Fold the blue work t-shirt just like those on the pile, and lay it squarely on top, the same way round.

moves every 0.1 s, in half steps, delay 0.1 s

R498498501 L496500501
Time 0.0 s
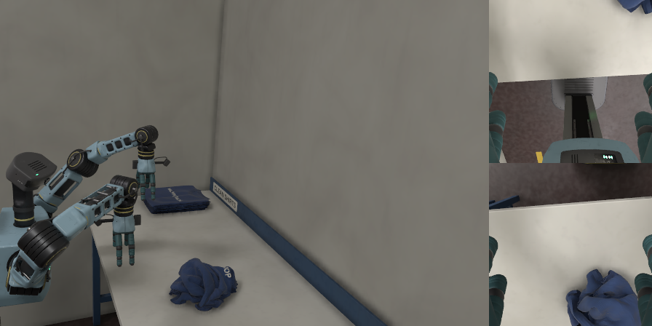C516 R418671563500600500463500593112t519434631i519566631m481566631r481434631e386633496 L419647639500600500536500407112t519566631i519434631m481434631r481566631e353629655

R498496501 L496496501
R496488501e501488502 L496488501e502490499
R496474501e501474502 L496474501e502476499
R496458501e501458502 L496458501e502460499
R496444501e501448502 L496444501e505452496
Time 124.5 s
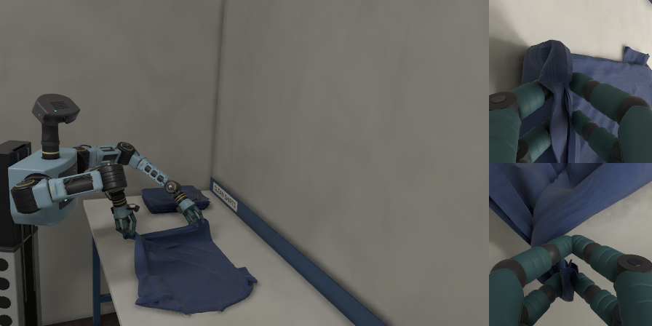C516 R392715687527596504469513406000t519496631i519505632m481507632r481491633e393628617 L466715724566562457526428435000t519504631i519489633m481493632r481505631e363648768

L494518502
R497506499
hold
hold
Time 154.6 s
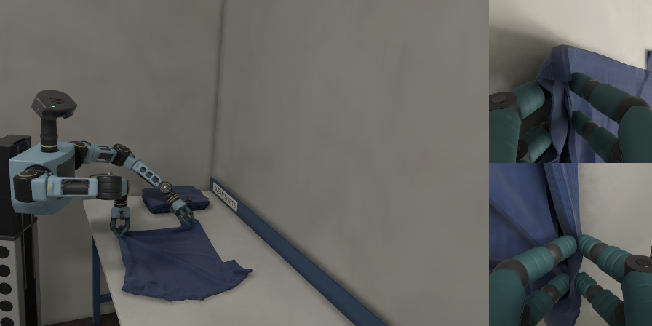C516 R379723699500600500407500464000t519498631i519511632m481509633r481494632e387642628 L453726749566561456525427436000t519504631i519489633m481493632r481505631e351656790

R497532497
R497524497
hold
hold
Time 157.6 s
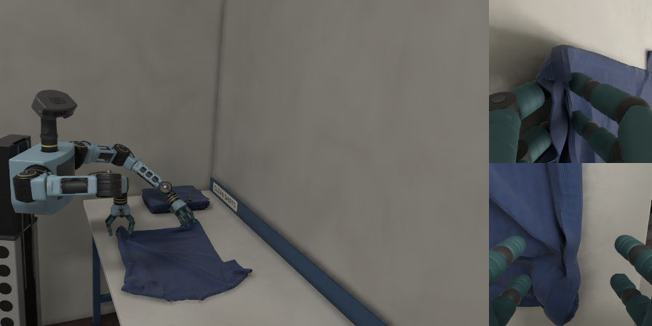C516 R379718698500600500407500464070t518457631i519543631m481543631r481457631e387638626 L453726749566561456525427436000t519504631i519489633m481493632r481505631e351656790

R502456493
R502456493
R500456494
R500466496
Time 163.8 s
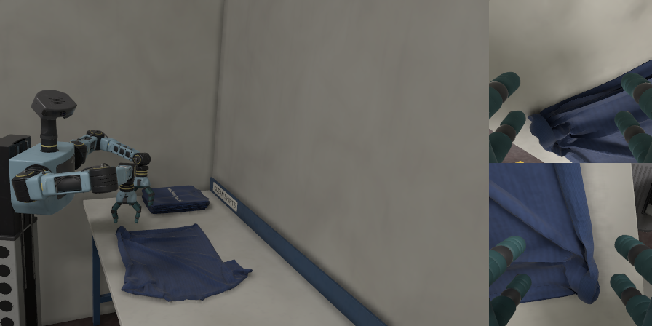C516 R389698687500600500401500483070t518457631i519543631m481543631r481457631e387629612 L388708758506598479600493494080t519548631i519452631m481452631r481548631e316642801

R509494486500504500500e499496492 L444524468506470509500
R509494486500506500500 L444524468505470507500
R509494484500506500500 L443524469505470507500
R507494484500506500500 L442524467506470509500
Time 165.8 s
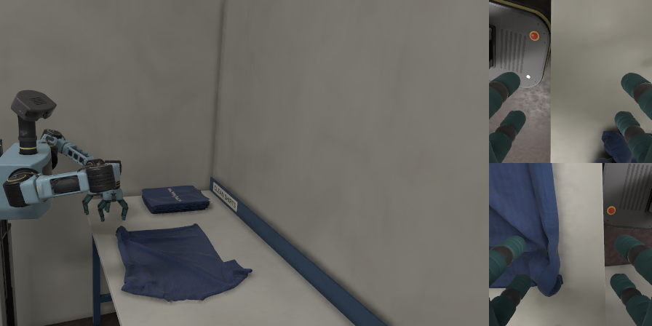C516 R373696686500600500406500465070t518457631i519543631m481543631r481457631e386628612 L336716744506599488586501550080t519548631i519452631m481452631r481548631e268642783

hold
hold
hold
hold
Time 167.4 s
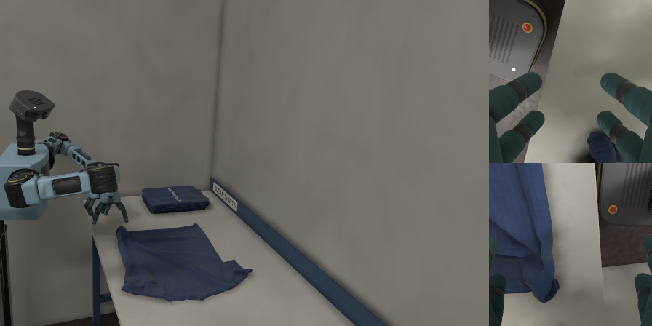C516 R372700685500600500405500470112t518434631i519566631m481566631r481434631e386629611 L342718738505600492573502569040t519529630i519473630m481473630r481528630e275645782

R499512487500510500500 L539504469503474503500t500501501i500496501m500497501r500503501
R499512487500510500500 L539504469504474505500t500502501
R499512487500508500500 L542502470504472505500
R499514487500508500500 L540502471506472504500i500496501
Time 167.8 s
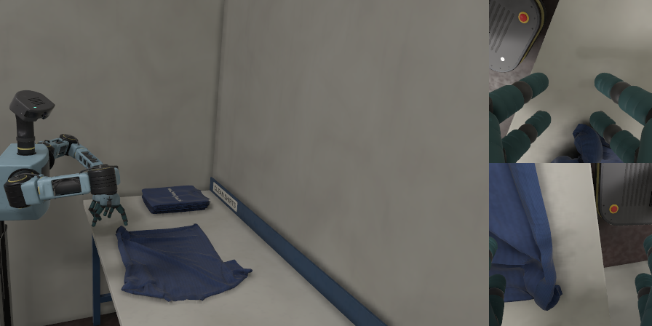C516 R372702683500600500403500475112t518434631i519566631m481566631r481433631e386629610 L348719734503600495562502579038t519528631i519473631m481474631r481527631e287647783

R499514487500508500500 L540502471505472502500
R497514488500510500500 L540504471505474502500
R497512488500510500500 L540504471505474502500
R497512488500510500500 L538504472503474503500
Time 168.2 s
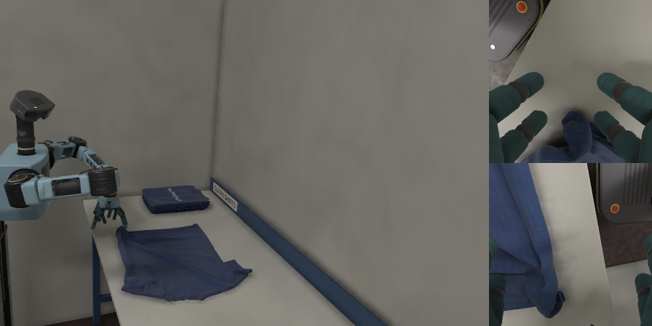C516 R372704682500600500402500480112t518434631i519566631m481566631r481433631e387630609 L355719730501600498549501587042t519529631i519471631m481472631r481529631e298649782

L532508477503482503500
R500504494 L523514482
L516518487e527504492
L511520489e522504491
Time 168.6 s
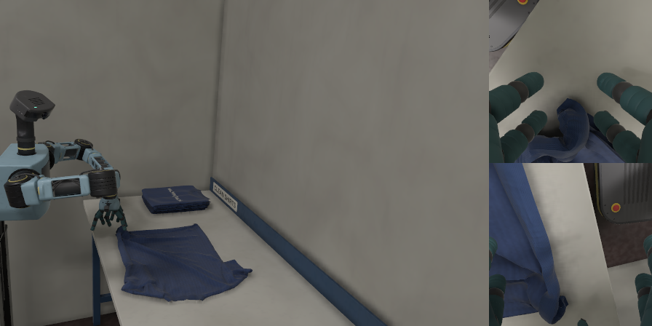C516 R372706680500600500401500483112t518434631i519566631m481566631r481433631e387631608 L360721726499600500540500591042t519529631i519471631m481472631r481529631e307651779

L511520489
L511520489
L512520491
L510520492
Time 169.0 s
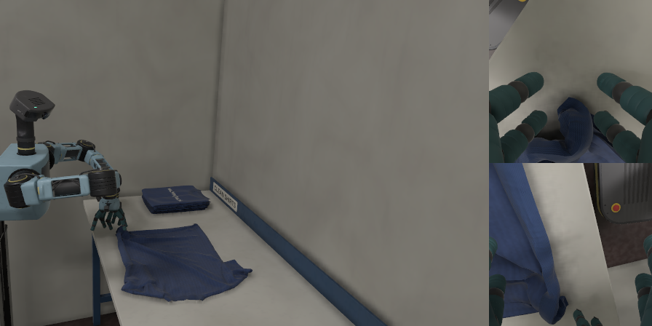C516 R372706680500600500401500484112t518434631i519566631m481566631r481433631e387631608 L362725725499600500540500592042t519529631i519471631m481472631r481529631e310651778

L506514493
hold
hold
hold
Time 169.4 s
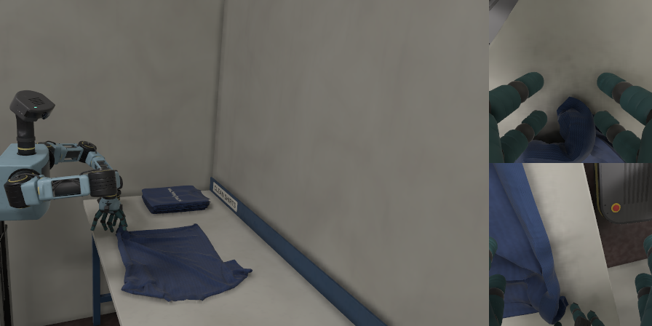C516 R372706680500600500401500483112t518434631i519566631m481566631r481433631e387631608 L364727724500600500540500592042t519529631i519471631m481472631r481529631e312653777

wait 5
L499506498
L501510497
L503516497
L505516496
L505516496
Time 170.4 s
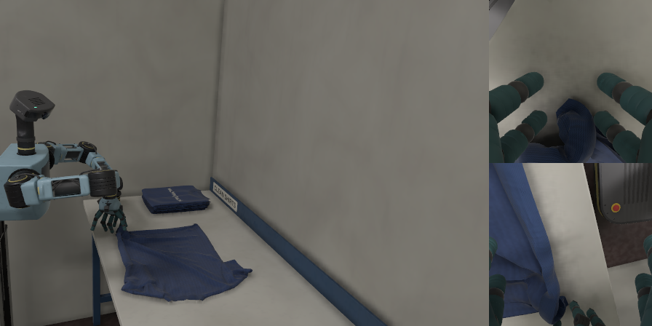C516 R372706680500600500401500484112t518434631i519566631m481566631r481433631e387631608 L364728724499600500540500592042t519529631i519471631m481472631r481529631e313653777

L504516494
L502518495
L502516495
L503512497
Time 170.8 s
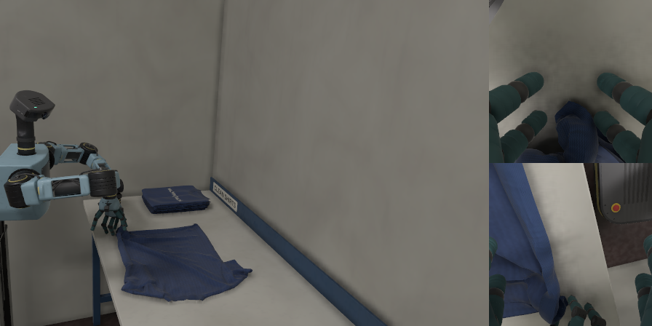C516 R372706680500600500401500484112t518434631i519566631m481566631r481433631e387631608 L365731724499600500540500592042t519529631i519471631m481472631r481529631e314655776

hold
hold
hold
hold
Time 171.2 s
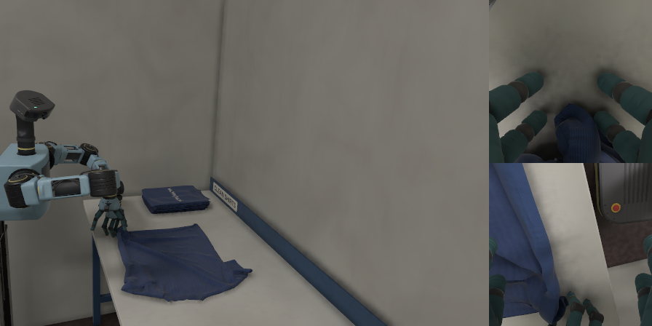C516 R372706680500600500401500483112t518434631i519566631m481566631r481433631e387631608 L365733724500600500540500591042t519529631i519471631m481472631r481529631e314655776

Lt500495500i500505500m500505500r500495500
hold
Lt500495500i500505500m500505500r500495500
Lt500495500i500505500m500505500r500495500
Lt500495500i500505500m500505500r500495500
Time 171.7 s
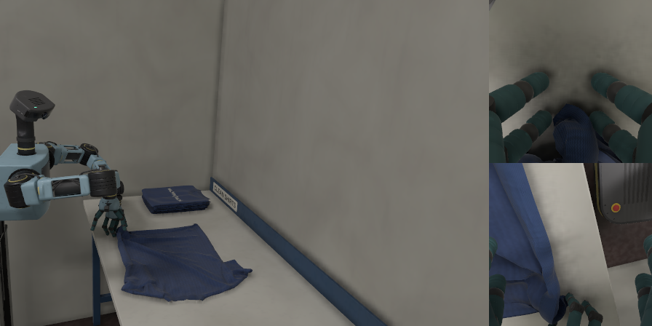C516 R372706680500600500401500484112t518434631i519566631m481566631r481433631e387631608 L365733724500600500540500592032t519523631i519476631m481476631r481524631e314655776

Lt500495500i500505500m500505500r500495500
Lt500495500i500505500m500505500r500495500
Lt500495500i500505500m500505500r500495500
Lt500495500i500505500m500505500r500495500
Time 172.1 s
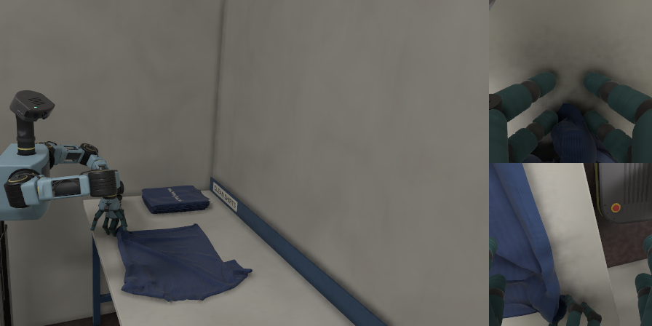C516 R372706680500600500401500483112t518434631i519566631m481566631r481433631e387631608 L365733724500600500540500592020t519517631i519481631m481482631r481519631e314655776

Lt500495500i500505500m500505500r500495500
Lt500495500i500505500m500505500r500495500
Lt500495500i500505500m500505500r500495500
Lt500495500i500505500m500505500r500495500
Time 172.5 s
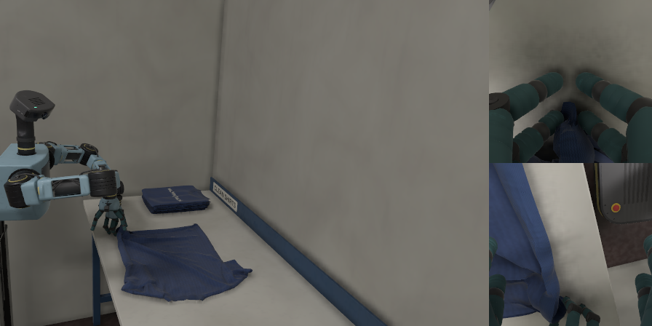C516 R372706680500600500401500483112t518434631i519566631m481566631r481433631e387631608 L365733724500600500540500592008t519511631i519487631m481487631r481514631e314655776

Lt500495500i500505500m500505500r500494500
Lt500495500i500505500m500505500r500494500
Lt500494500i500505500m500506500r500494500
Lt500494500i500506500m500506500r500493500
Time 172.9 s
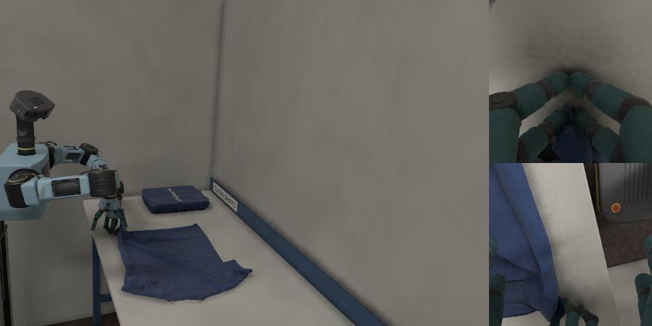C516 R372706680500600500401500483112t518434631i519566631m481566631r481433631e387631608 L365733724500600500540500592000t519506632i519492632m481491632r481509632e314655776

Li500507499m500508499r500492499
Li500508498m500504498r500496498
Lt500490495i500514493m500515493r500485493
Lt500481489i500526484m500527484r500472484
Lt500474482i500537473m500538473r500462473
Lt500472481i500540469m500541469r500459469
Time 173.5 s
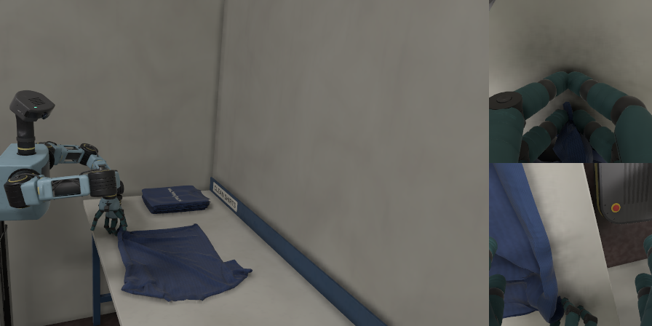C516 R372706680500600500401500484112t518434631i519566631m481566631r481433631e387631608 L365733724500600500540500592000t519502632i519493632m481492633r481508633e314655776

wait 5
L497488497
L496478495
L498470494
L497466493
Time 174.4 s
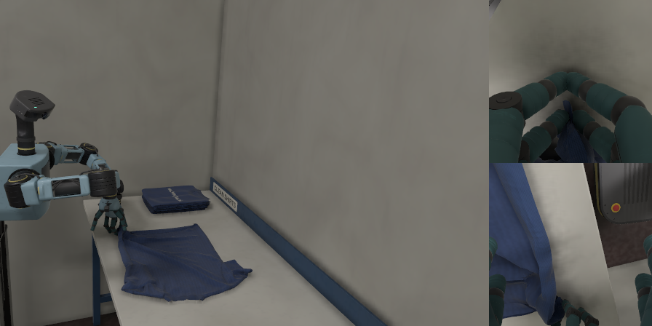C516 R372706681500600500401500483112t518434631i519566631m481566631r481433631e387631608 L365731723500600500540500592000t519502631i519493632m481492633r481508633e314655776

L497464493
L495464493
L498464494
L498466494
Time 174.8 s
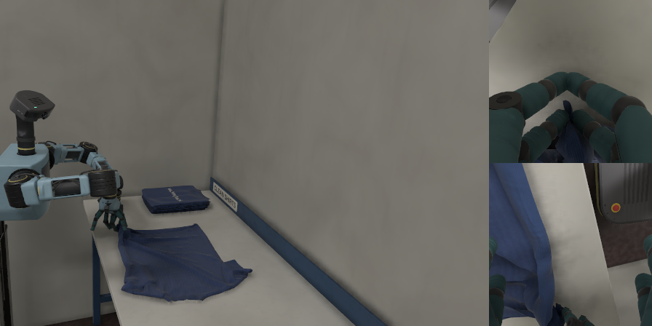C516 R372706680500600500401500483112t518434631i519566631m481566631r481433631e387631608 L365726723500600500540500591000t519502631i519493632m481492633r481508633e314653776

L502466493
L506468493
L510466492
L512468491
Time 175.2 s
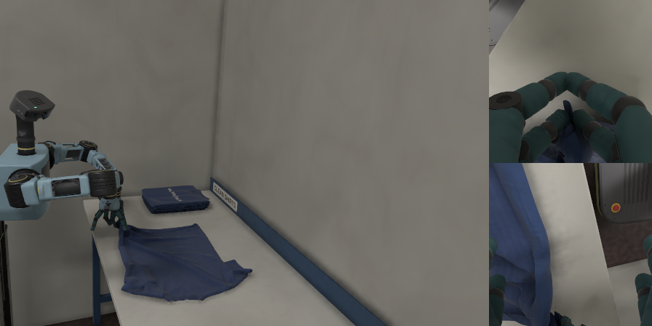C516 R372706680500600500401500484112t518434631i519566631m481566631r481433631e387631608 L365720722500600500540500592000t519502631i519493632m481492633r481508633e314652777

L512468491e512484497
L512468491
L512468493
L512468493
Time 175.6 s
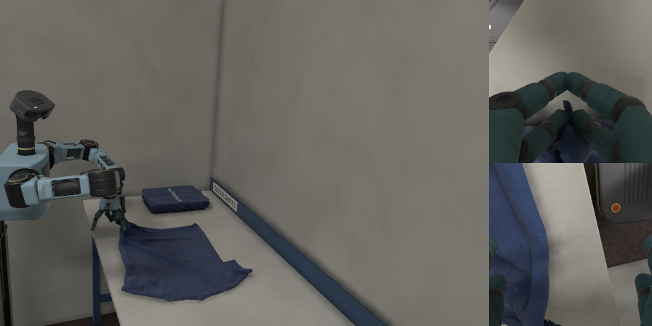C516 R372706680500600500401500483112t518434631i519566631m481566631r481433631e387631608 L368715721500600500540500591000t519502631i519493632m481492633r481508633e316649776

L512468493
L512468491
L512468491
L512468491
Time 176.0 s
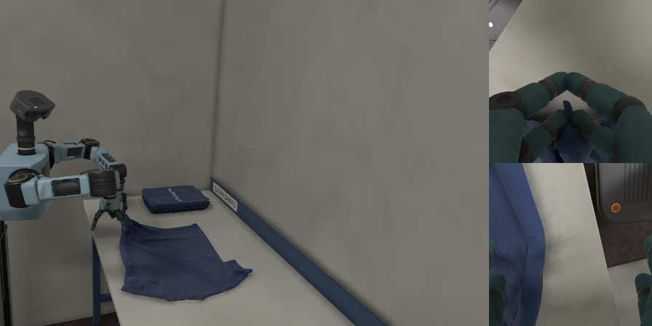C516 R372706680500600500401500483112t518434631i519566631m481566631r481433631e387631608 L370710720500600500540500592000t519502631i519493632m481492633r481508633e318648775

L509476494
hold
hold
hold
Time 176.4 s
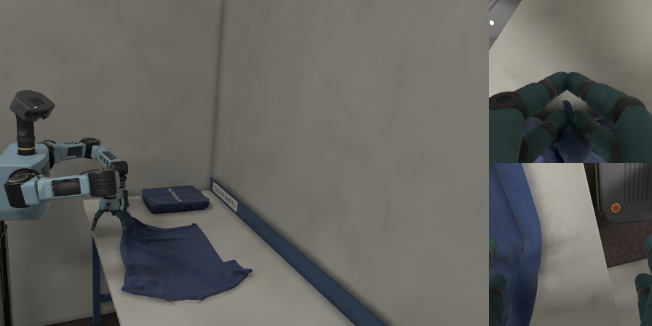C516 R372706680500600500401500483112t518434631i519566631m481566631r481433631e387631608 L371707719500600500540500592000t519502631i519493632m481492633r481508633e319646775

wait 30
R501502497511502500500
R506504498522504502500
R507506497531506503500
R509508496534508504500
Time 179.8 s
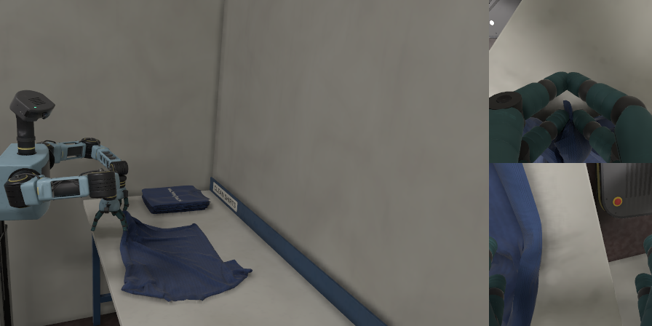C516 R373706681500600506401500485112t518434631i519566631m481566631r481433631e387631606 L371707719500600500540500592000t519502631i519493632m481492633r481508633e319646775

R509508496536508503500
R509508496534506504500
R509508496536506503500
R509508496533506502500
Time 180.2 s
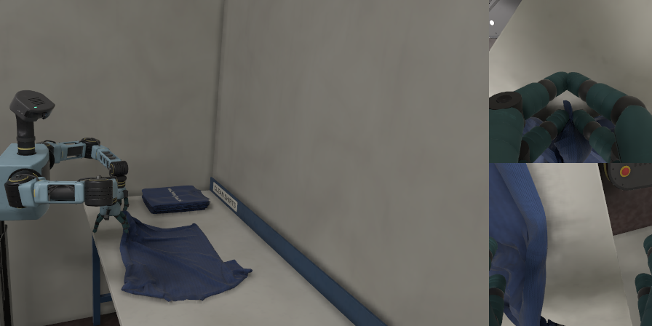C516 R374708681498597525401501489112t518434631i519566631m481566631r481433631e388635595 L371707719500600500540500591000t519502631i519493632m481492633r481508633e319646775

R509510496533508502500
R507510497534508504500
R507510497536506503500
R508508499536506503500
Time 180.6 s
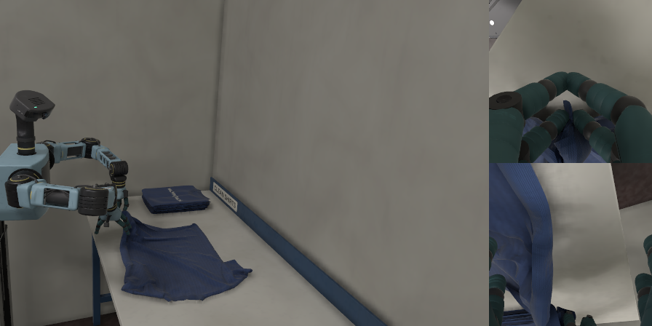C516 R376709681498591542400501493112t518434631i519566631m481566631r481433631e386639586 L371707719500600500540500591000t519502631i519493632m481492633r481508633e319646775

R510508498536506503500
R510508498533508502500e482528453
R506506498524506501500
hold
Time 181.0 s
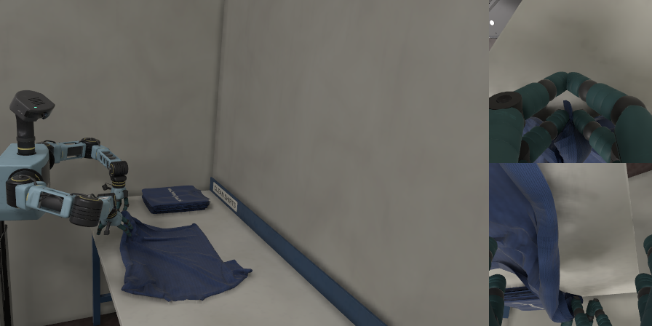C516 R378710681498581559400500497112t518434631i519566631m481566631r481433631e384644577 L371707719500600500540500592000t519502631i519493632m481492633r481508633e319646775

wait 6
R498500501
hold
hold
hold
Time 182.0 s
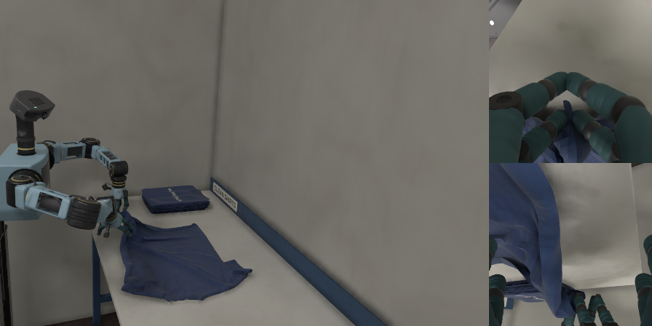C516 R378711682499579562400500498112t518434631i519566631m481566631r481433631e383646574 L371707719500600500540500591000t519502631i519493632m481492633r481508633e319646775

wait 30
L503498501500512500500
L507496506500524500500
L510494509499536498500
L513494510499540498500
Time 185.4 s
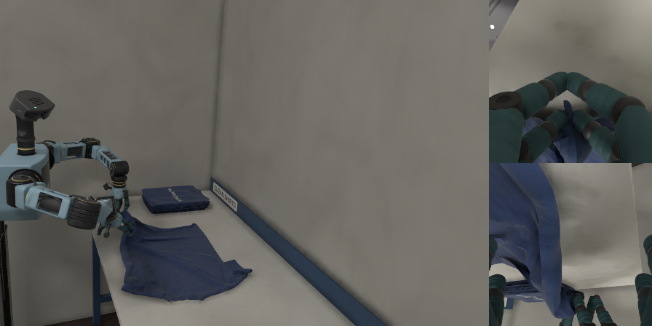C516 R378711682499579562400500498112t518434631i519566631m481566631r481433631e383646574 L372707720499600500547500588000t519502631i519493632m481492633r481508633e319646775

L513494510499542498500
L513494510502542499500
L512492508502542499500
L512492508502542499500
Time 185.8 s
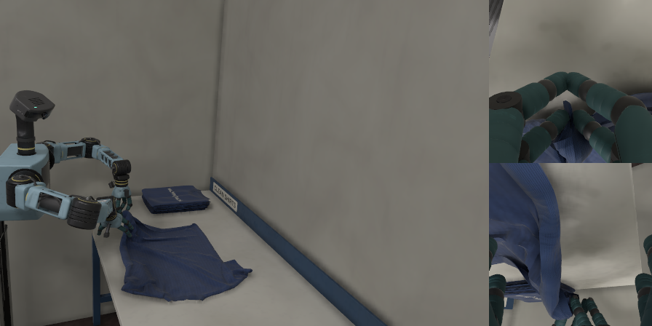C516 R378711682499579562400500498112t518434631i519566631m481566631r481433631e383646574 L374706721500600500566500575000t519502631i519493632m481492633r481508633e319646775

L513492510500540500500
L511494511500540500500
L511494511499542498500e502490499
L511494511499542498500
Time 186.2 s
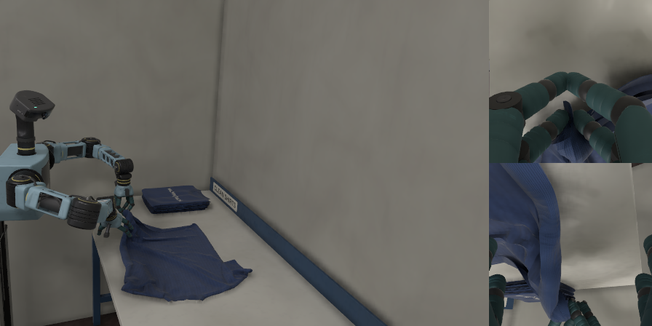C516 R378711682499579562400500498112t518434631i519566631m481566631r481433631e383646574 L376705723500600500581500558000t519502631i519493632m481492633r481508633e320646774

L514494507499542498500
L512494504500542500500
L515494500500542500500
L515494500502542499500
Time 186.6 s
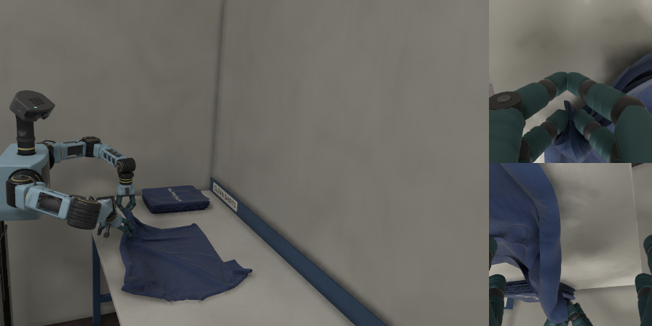C516 R378711682499579562400500498112t518434631i519566631m481566631r481433631e383646574 L379704724500600500593500538000t519502631i519493632m481492633r481508633e320644774

L515494500502542499500
L515494500500540500500
L515494500500540500500
L515496500500542500500
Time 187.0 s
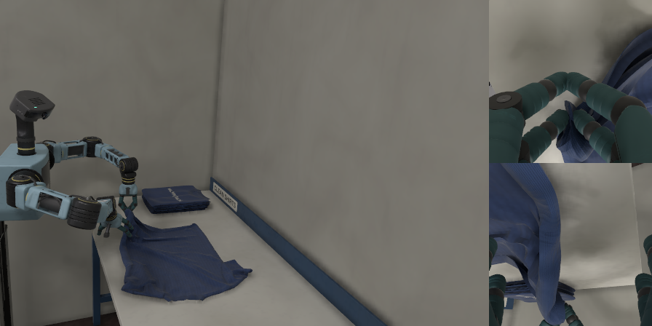C516 R378711682499579562400500498112t518434631i519566631m481566631r481433631e383646574 L381703725500600500599500515000t519502631i519493632m481492632r481508633e322644773

L515496500499542498500
L515496500499542498500
L515494500500542500500
L514494499500542500500
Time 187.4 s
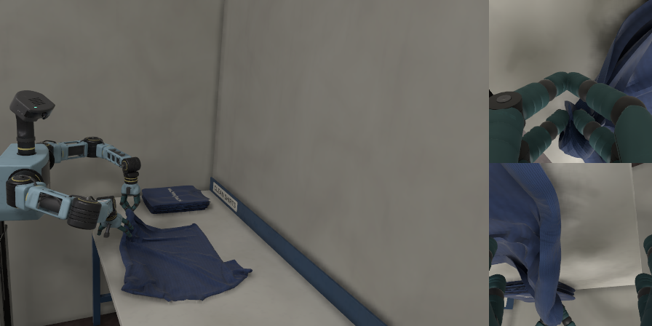C516 R378711682499579562400500498112t518434631i519566631m481566631r481433631e383646574 L384703725500600500600500492000t519502631i519493632m481492632r481508633e324644772

L514494497502542499500
L512496493501542497500
L512498491499542498500
L512498491500542500500
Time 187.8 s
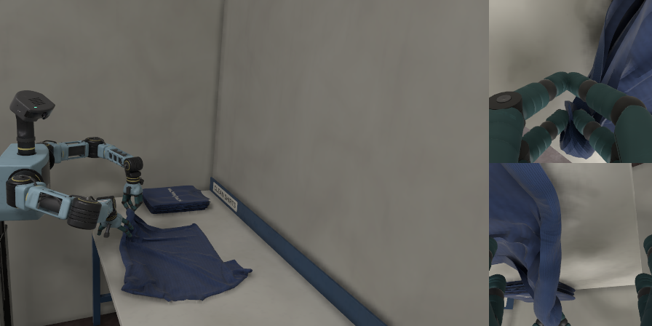C516 R378711682499579562400500498112t518434631i519566631m481566631r481433631e383646574 L387702724500600500595500469000t519502631i519493632m481492632r481508633e326644771

L512498491500540500500
L512498491500542500500
L511498489500542500500
L512498491500542500500
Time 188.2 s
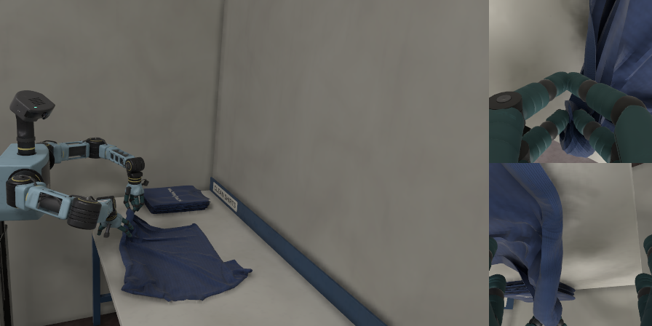C516 R378711682499579562400500498112t518434631i519566631m481566631r481433631e383646574 L389702723500600500586500448000t519502631i519493632m481492632r481508633e328644769

L511498489500542500500
L512496491499542498500
L512498491499542498500
L510498492499538498500
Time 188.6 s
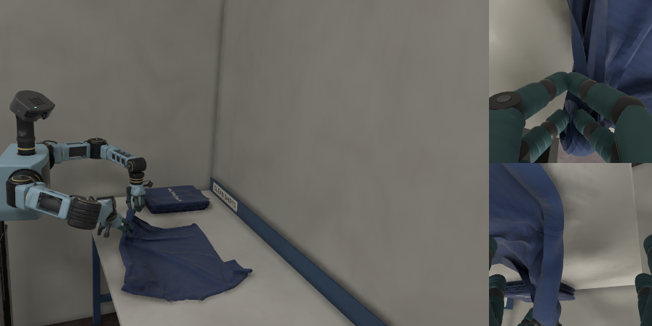C516 R378711682499579562400500498112t518434631i519566631m481566631r481433631e383646574 L391702722500600500571500430000t519502631i519493632m481492632r481508633e330644768

L506498493500528500500
hold
hold
hold
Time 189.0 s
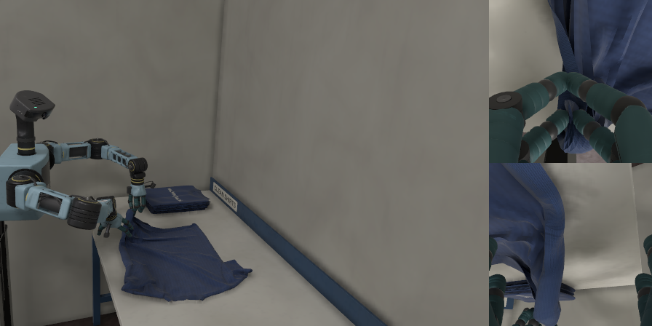C516 R378711682499579562400500498112t518434631i519566631m481566631r481433631e383646574 L392702721500600500560500420000t519502631i519493632m481492632r481508633e331644767

hold
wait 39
R496500495 L499498496500514500500
R494500491 L499498492500526500500e505494496
R495500487 L500496489500536500500e510494492
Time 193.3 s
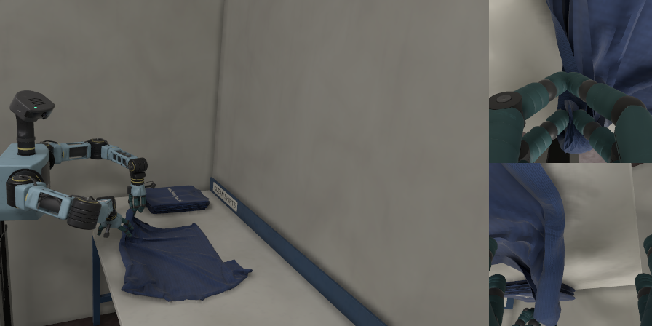C516 R378711681499579562400500498112t518434631i519566631m481566631r481433631e383646574 L392702720500600500557500418000t519502631i519493632m481492632r481508633e331644767

R495498487 L499496487502540499500e510492492
R495498487 L499496487500542500500
R495498487 L497498488500542500500
R495500487 L497496488500542500500
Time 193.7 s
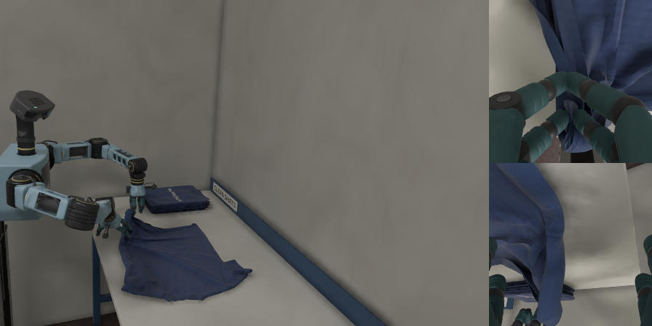C516 R377711679499579562400500498112t518434631i519566631m481566631r481433631e382646572 L393702719500600500538500408000t519502631i519493632m481492632r481508633e332643766

R495500487 L497496488500542500500
R495500487 L499496487500542500500
R493498488 L499496487500542500500
R495498487 L500498489500542500500
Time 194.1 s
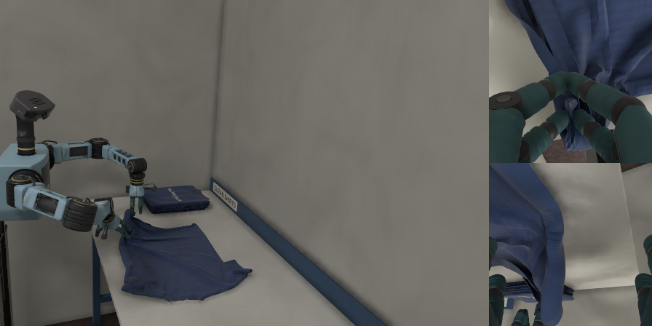C516 R377711677499579562400500498112t518434631i519566631m481566631r481433631e381646570 L393701717500600500516500401000t519502631i519493632m481492632r481508633e333643765

R495498487 L498498490500542500500
L496498489500542500500
R496500495 L493496488500542500500
L491496488500542500500
